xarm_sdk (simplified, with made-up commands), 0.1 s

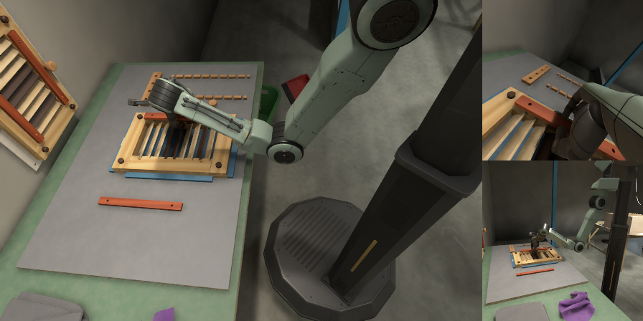R 575 225 58, 18 11 -98, 64 -77 4, 9, tips 22 36 129, 24 74 130, 8 54 76, -13 51 68. Base. Camera -122 488 746, 48 -34 -81, -68 -72 -10
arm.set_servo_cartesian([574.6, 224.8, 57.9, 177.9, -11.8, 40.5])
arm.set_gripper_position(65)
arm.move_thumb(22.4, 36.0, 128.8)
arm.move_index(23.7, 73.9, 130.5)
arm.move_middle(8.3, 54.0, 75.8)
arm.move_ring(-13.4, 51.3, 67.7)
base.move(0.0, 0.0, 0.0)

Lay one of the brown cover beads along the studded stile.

arm.set_servo_cartesian([574.6, 224.8, 56.8, 177.9, -11.7, 40.5])
arm.set_gripper_position(0)
arm.move_thumb(23.1, 43.0, 126.2)
arm.move_index(24.8, 67.4, 127.8)
arm.move_middle(8.3, 53.2, 76.2)
arm.move_ring(-13.4, 50.5, 68.1)
